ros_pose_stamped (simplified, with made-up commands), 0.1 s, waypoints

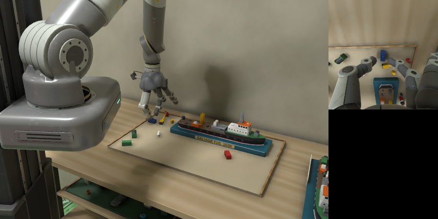R 211 527 55, 0 1 -100, 50 87 1, 30, tips 0 -31 176, 30 122 159, 0 23 178, -30 125 157. Base. Camera 332 -660 567, -6 92 -39, 100 7 1
pose: {position: {x: 0.2112, y: 0.5266, z: 0.0550}, orientation: {x: 0.260, y: 0.966, z: 0.003, w: 0.001}}
gripper: {position: 0.0301}
thumb: {thumb_x: 0.0000, thumb_y: -0.0307, thumb_z: 0.1762}
index: {index_x: 0.0303, index_y: 0.1224, index_z: 0.1591}
middle: {middle_x: 0.0000, middle_y: 0.0227, middle_z: 0.1784}
ring: {ring_x: -0.0303, ring_y: 0.1248, ring_z: 0.1568}
base: {forward: 0.0000, left: 0.0000, turn_left: 0.000}

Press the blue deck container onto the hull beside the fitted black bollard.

pose: {position: {x: 0.2113, y: 0.5270, z: 0.0558}, orientation: {x: 0.252, y: 0.968, z: 0.004, w: 0.001}}
gripper: {position: 0.0195}
thumb: {thumb_x: 0.0000, thumb_y: -0.0262, thumb_z: 0.1751}
index: {index_x: 0.0303, index_y: 0.1248, index_z: 0.1568}
middle: {middle_x: 0.0000, middle_y: 0.0169, middle_z: 0.1764}
ring: {ring_x: -0.0303, ring_y: 0.1240, ring_z: 0.1571}
base: {forward: -0.0004, left: 0.0000, turn_left: 0.000}
